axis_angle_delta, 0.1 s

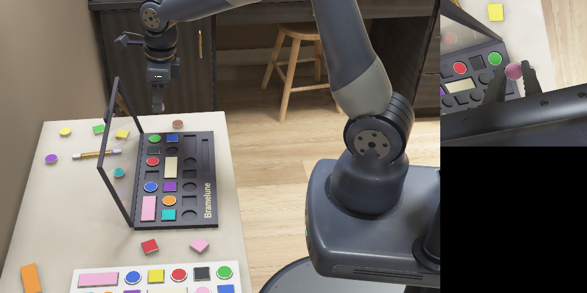R 524 -136 86, 11 2 -99, 19 -98 0, 26. Base. Camera 252 829 781, 10 -76 -64, -99 -13 -1

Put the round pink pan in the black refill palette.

position: -2.4 3.9 -2.4; rotation: 0.09 -0.54 -0.84 0.8; gripper: 2.1
base: 0.0 0.0 0.0
